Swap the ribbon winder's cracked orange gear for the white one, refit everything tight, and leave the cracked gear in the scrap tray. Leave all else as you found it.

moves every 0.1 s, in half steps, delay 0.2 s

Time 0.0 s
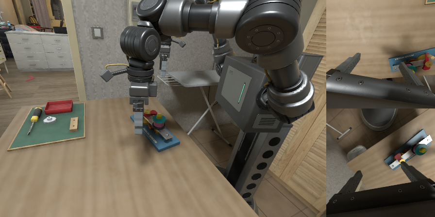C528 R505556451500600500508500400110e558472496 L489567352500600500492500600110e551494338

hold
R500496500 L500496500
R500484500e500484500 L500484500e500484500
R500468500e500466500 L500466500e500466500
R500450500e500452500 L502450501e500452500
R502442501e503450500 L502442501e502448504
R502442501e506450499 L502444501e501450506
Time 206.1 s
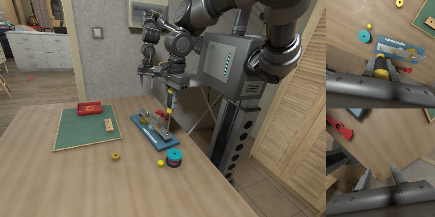C528 R483591486500600500400500507054e479497541 L514568385500600499442500581029e556472347

L501498498
L502490501502494501500
L500488500500456500500
L500490500500414500500
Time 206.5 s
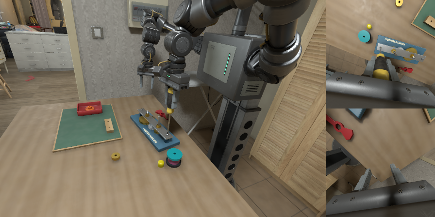C528 R483591486500600500400500507054e479497541 L514568384500600500442500581029e557472346

L500496500500388500500e498504496
L500500500500384500500
L500500500500384500500
L500500500500382500500e498506496
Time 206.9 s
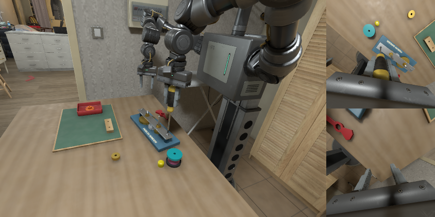C528 R483591485500600500400500507054e479497541 L514566384500600500407500537029e557473346

L501500498500382500500
L500500500500382500500
L500498500500384500500e499508494
L500498500500382500500
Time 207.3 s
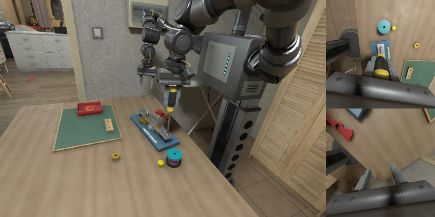C528 R483591485500600500400500507054e479497541 L514567384500600500408500460029e556474344

L501500498500382500500
L502500501500382500500e498506496
L503500500500380500500
L502498501500382500500
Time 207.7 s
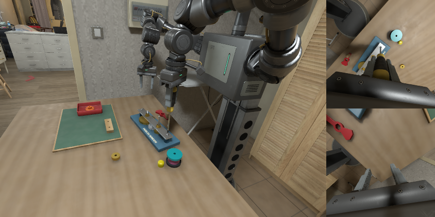C528 R483591485500600500400500507054e479497541 L514567384500600500464500407029e556476343

L502500501500382500500e498506496
L500500500500382500500
L500500500498382499500
L500500500501380498500e497508498
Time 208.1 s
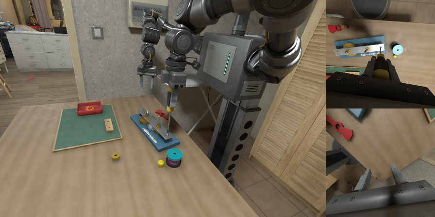C528 R483591485500600500400500507054e479497541 L514567384500600500542500409029e556477342

L502500501500382500500
L502500501500380500500
L502498501500382500500
L500498500500382500500e500504497
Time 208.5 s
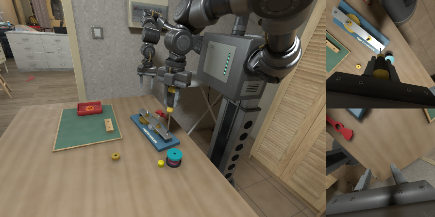C528 R483591485500600500400500507054e479497541 L514567384500600500594500466029e555479342

L500500500500382500500
L500502500500388500500
L502510501501426498500
L500516500500474500500
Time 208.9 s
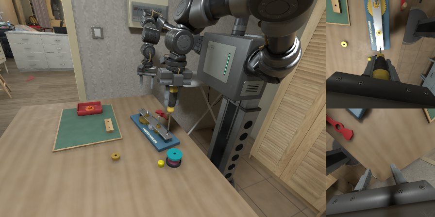C528 R483591485500600500400500507054e479497541 L514567384500600500590500544029e555480341

L500514500500538500500e496502502
L502508501501586498500e499494504
L502508501501612498500e500494503
L500508500501620498500e500496503
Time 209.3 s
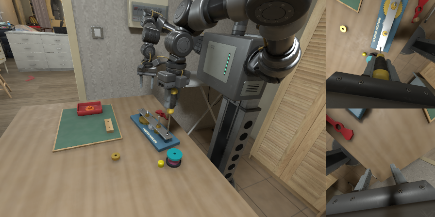C528 R483591485500600500400500507054e479497541 L514568384499600500587501549029e554481341

L501508498501622498500e502498501
L501508498501622498500e502498501
L501508498501620498500e502498501
L500508500501620498500e499498502
